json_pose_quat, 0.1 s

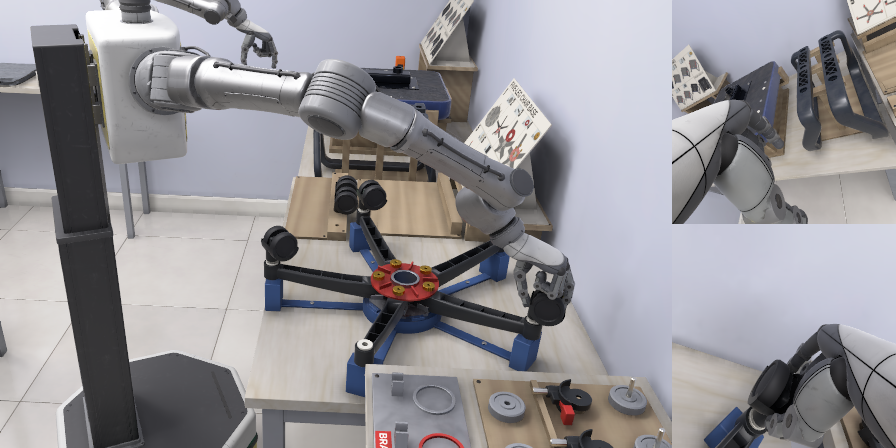R 654 -719 935, 11 -11 -99, 70 -69 15, 29, tips 14 21 134, 17 84 135, 7 48 68, -11 46 60. L 487 520 1093, 0 0 -100, -100 0 0, 53, tips 11 -4 134, 17 -98 136, 7 -47 80, -11 -44 71. Base. Camera -138 -1511 1620, 36 81 -46, 92 -39 4
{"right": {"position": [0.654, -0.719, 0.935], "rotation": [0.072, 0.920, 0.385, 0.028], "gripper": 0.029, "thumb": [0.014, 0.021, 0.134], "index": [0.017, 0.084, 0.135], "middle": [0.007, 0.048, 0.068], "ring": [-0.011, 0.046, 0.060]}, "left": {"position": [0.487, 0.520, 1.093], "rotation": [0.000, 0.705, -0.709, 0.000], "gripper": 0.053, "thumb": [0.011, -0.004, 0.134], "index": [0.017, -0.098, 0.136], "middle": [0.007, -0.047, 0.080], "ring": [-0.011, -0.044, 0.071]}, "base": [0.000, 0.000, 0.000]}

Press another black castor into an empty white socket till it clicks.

{"right": {"position": [0.654, -0.719, 0.940], "rotation": [0.073, 0.920, 0.385, 0.028], "gripper": 0.014, "thumb": [0.019, 0.060, 0.121], "index": [0.021, 0.045, 0.123]}, "left": {"position": [0.487, 0.519, 1.093], "thumb": [0.010, -0.004, 0.134]}}
